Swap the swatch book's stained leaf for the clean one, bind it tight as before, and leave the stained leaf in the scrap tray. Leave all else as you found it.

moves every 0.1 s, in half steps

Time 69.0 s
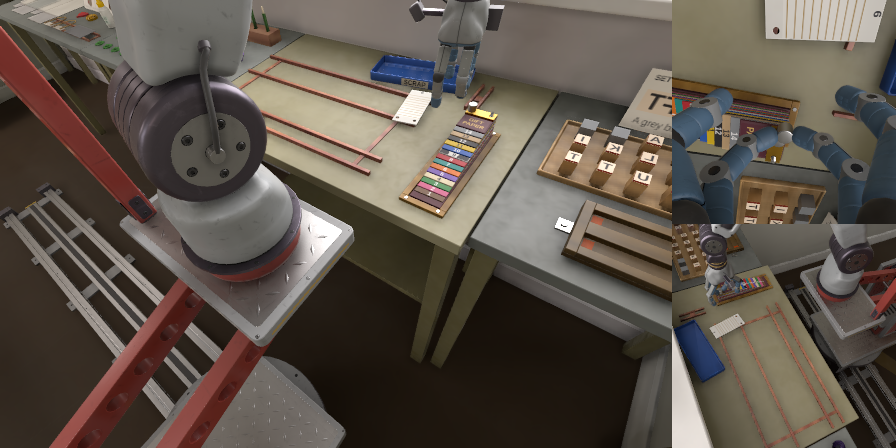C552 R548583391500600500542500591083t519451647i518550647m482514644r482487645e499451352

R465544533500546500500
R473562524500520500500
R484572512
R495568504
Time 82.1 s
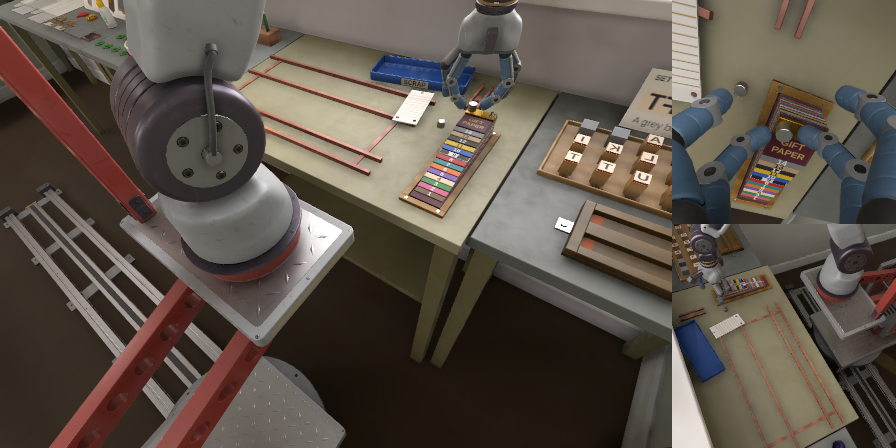C552 R558588390500600500597500475083t519451647i518550647m482519646r482480647e507456354

R515500490502614501500
R511500488500614500500
R508500486500614500500
R504500484500614500500
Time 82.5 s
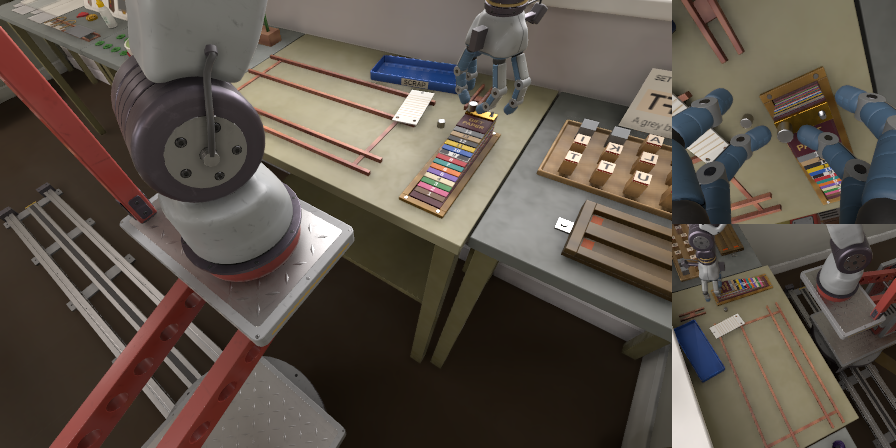C552 R561588388500600500548500412083t519451647i518550647m482519646r482480647e509456353

R504500481500614500500
R500500484500612500500
R495500484500610500500
R493502487500602500500
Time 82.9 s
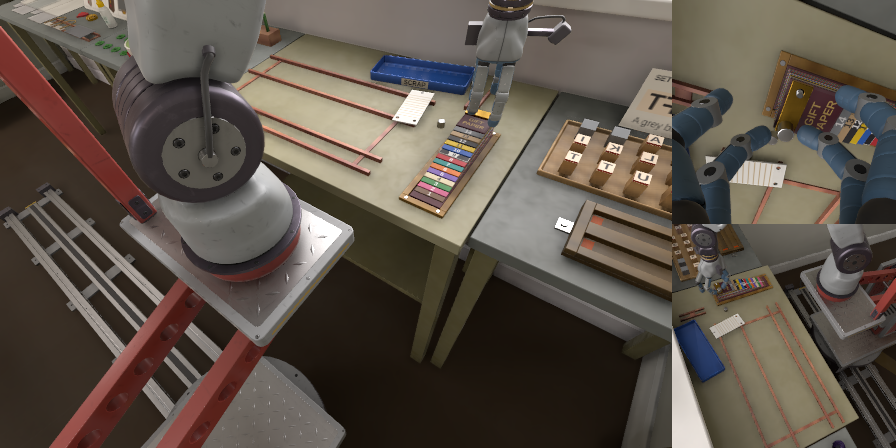C552 R561588384500600500469500405083t519451647i518550647m482519646r482480647e508455351

R493502489500586500500
R495502493500552500500
R499500497500520500500
R500500500
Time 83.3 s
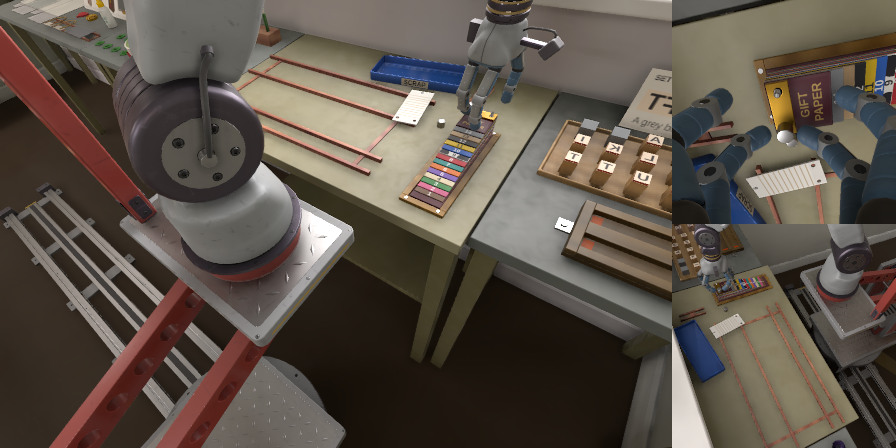C552 R560589382500600500427500432083t519451647i518550647m482519646r482480647e508455350

hold
Rm500496501r500504501
Rm500492497r500508497
Rm500492497r500509497
Rm500492497r500508497
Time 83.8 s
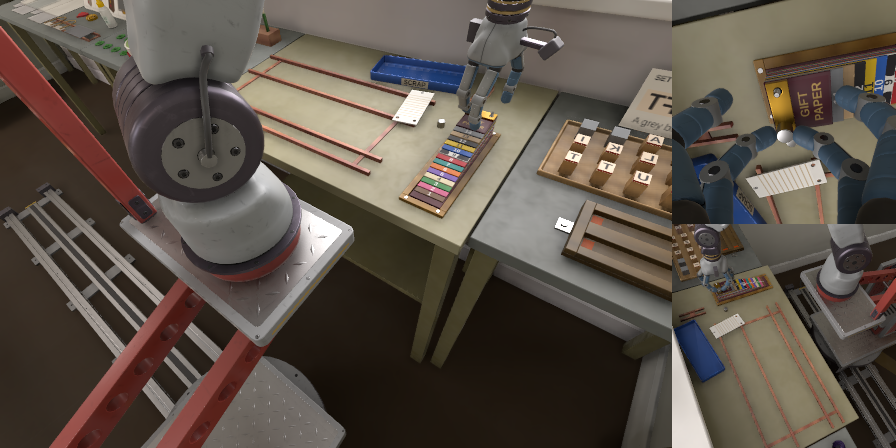C552 R560589382500600500427500432083t519451647i518550647m482515645r482486645e508455350

Rm500492497r500508497
Rr500508497
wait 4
R504500505500468500500
R507500508500432500500
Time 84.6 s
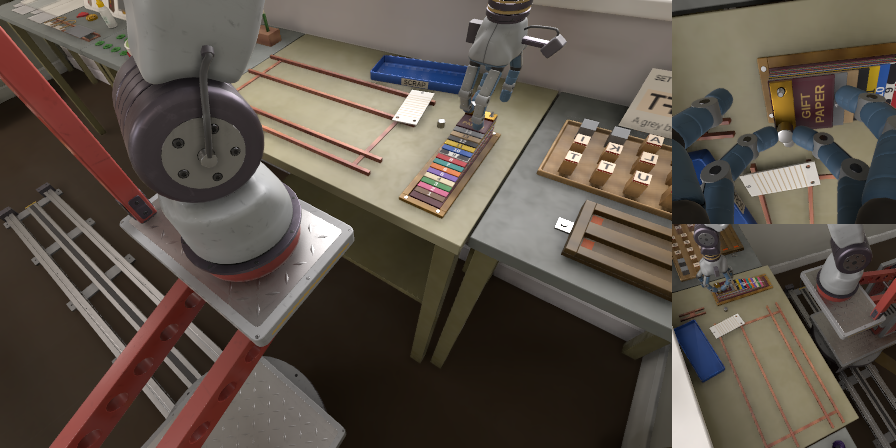C552 R560589383500600500432500426083t519451647i518550647m482514645r482487645e508455350

R507500513500404500500
R506498515500394500500
R502500517500388500500
R499500518500386500500
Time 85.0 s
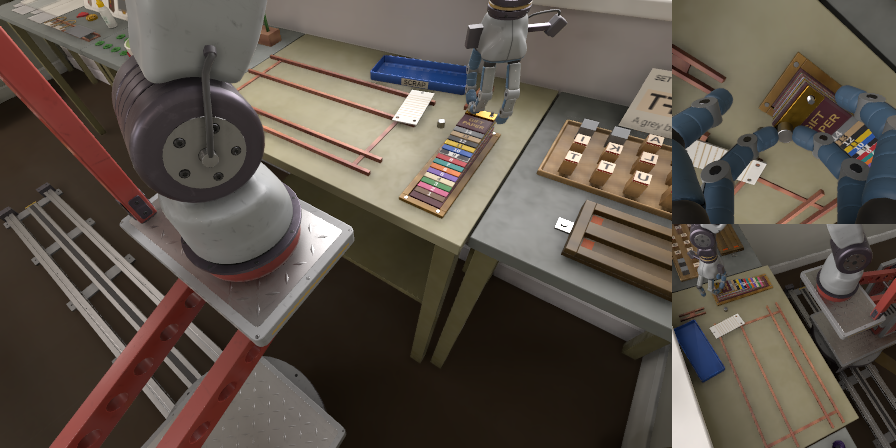C552 R561589386500600500509500400083t519451647i518550647m482514645r482487645e509456352

R497500517498386499500
R494498515498386499500
R489498515500386500500
R487500511500386500500
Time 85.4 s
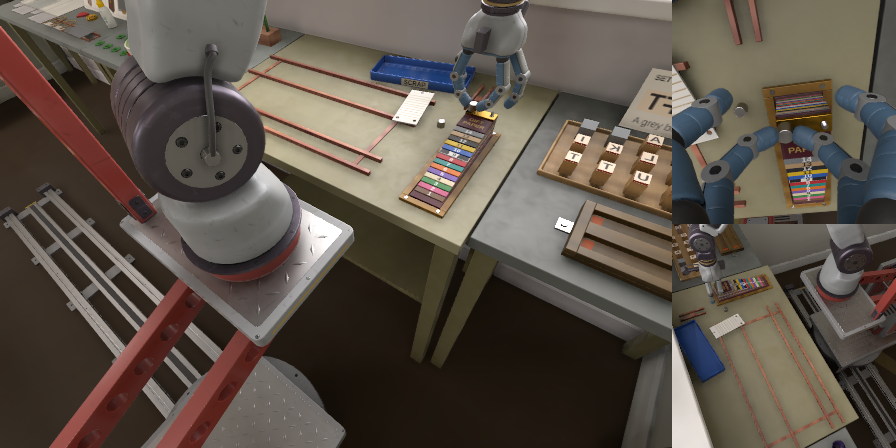C552 R560588389500600500579500438083t519451647i518550647m482514645r482487645e508456354

R486500508500386500500
R485500506500386500500
R483500502500386500500
R482500499500386500500
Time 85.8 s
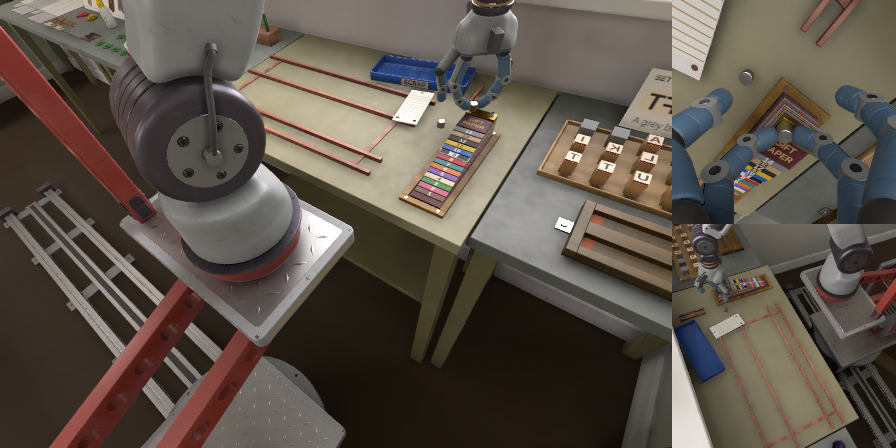C552 R556588390500600500599500515083t519451647i518550647m482514645r482487645e506455354

R484500496500386500500
R486498492500388500500
R488498489500388500500
R491500488500386500500
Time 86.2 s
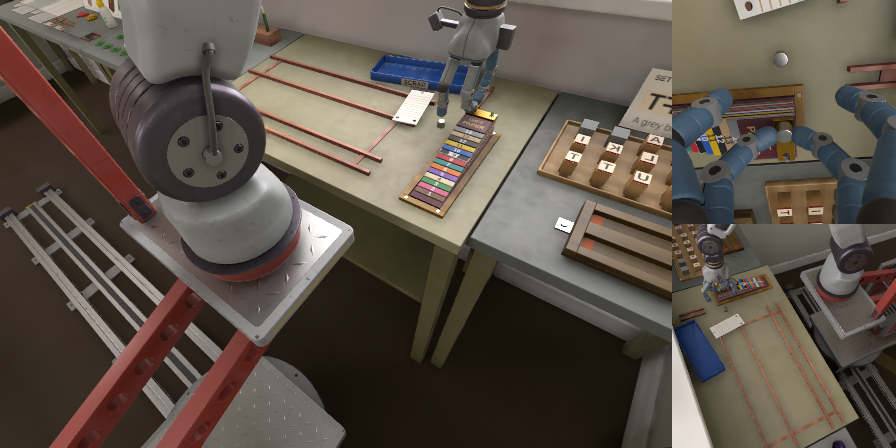C552 R553588388500600500557500582083t519451647i518550647m482514645r482487645e505454353

R494500485500386500500
R497498485500386500500
R501498482498386499500
R503500483499386497500
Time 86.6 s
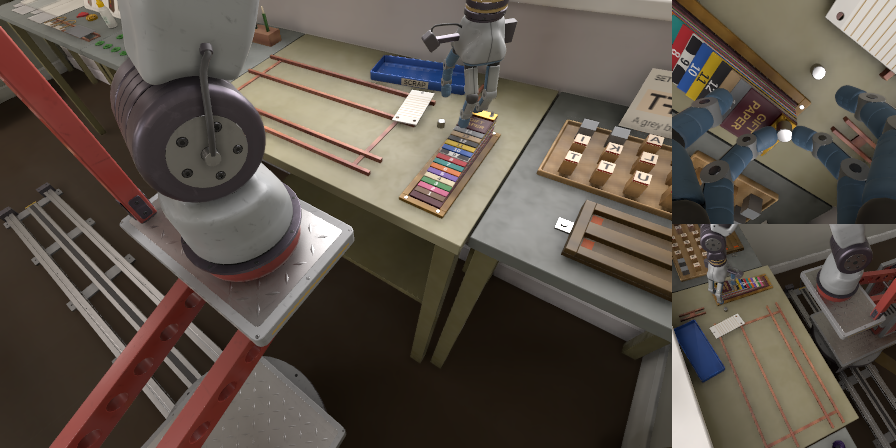C552 R553588385500600500480500598083t519451647i518550647m482513645r482487645e504453351

R506500485501386498500
R510498487500386500500
R513498489498386499500
R515498490498386499500
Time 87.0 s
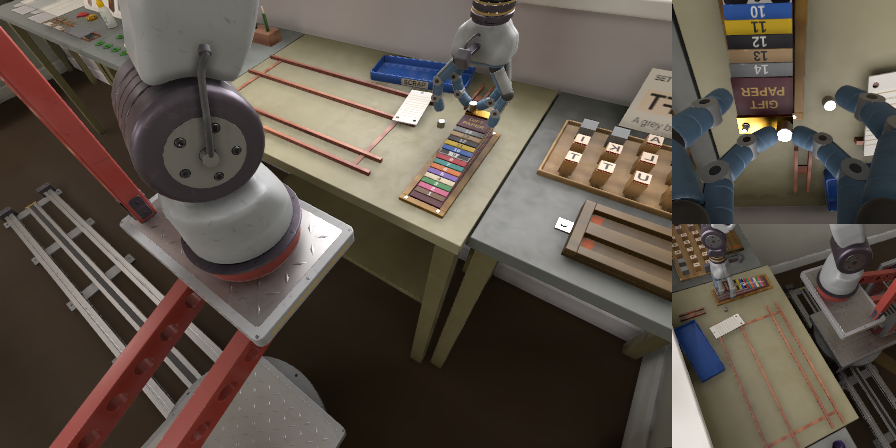C552 R555588382500600500415500553083t519451647i518550647m482514645r482487645e505453350

R516500493500386500500
R517500498500388500500
R516500500500398500500
R513500501499414497500
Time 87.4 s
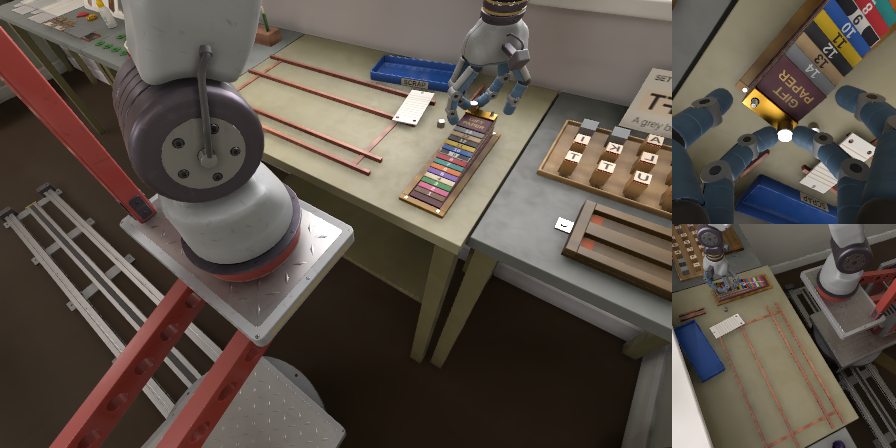C552 R558588381500600500402500480083t519451647i518550647m482514645r482487645e507454350

R508500502501448498500
R502498501500478500500
hold
hold
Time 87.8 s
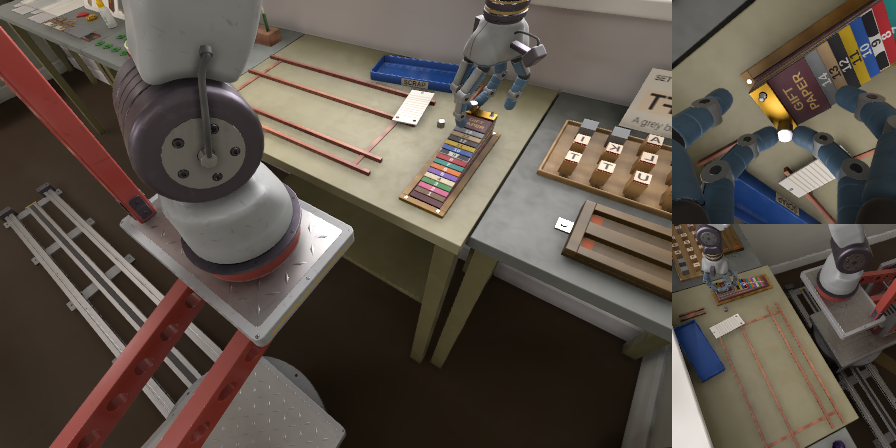C552 R559588381500600500407500464083t519451647i518550647m482514645r482487645e507454350

R500500500m500505500r500495500
Rm500504499r500496499
Rm500504499r500496499
Rm500504501r500495501
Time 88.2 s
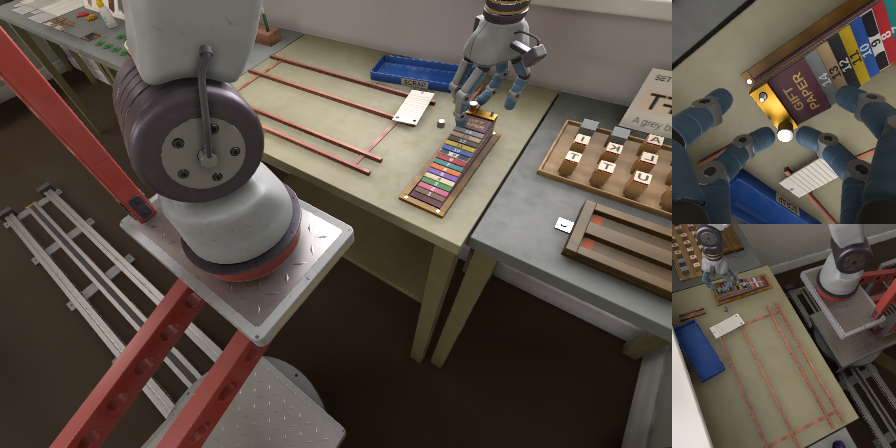C552 R559588381500600500407500464083t519451647i518550647m482518644r482484644e507454350

Rm500502502
Rm500500502r500498502
Rm500499501
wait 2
R494500499500534500500
